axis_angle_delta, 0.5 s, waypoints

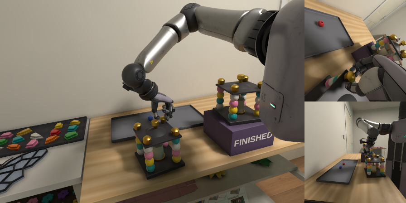R 357 -242 953, 0 0 -100, -75 -66 0, 21, tips 8 21 104, 19 56 105, 4 53 104, -8 36 47. Base. Camera 255 316 1239, 22 -91 -36, -98 -20 -9

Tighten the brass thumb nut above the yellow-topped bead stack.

position: -0.1 0.1 0.0; rotation: 0.00 0.00 1.00 25.6; gripper: 3.5; thumb: 0.4 -0.6 0.1; index: 0.0 0.7 0.0; middle: 0.1 0.9 0.1; ring: 0.0 -0.2 0.7
base: 0.0 0.0 0.0
